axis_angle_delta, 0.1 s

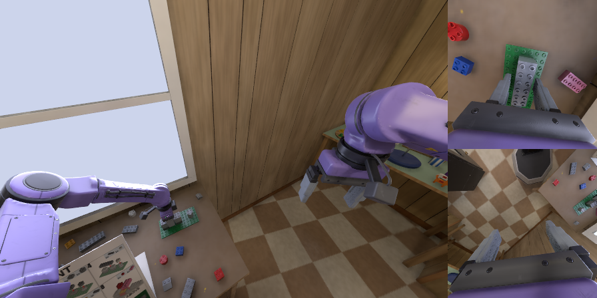R 373 -201 489, 0 0 -100, 0 100 0, 94. L 471 326 59, 0 0 -100, 82 57 1, 48. Base. Camera 136 11 794, 78 10 -61, 13 -99 0

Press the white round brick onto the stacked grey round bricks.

right position: 0.0 0.0 0.0
left position: -0.2 0.2 2.4; rotation: -0.24 -0.02 0.97 1.0
base: 0.0 0.0 0.0
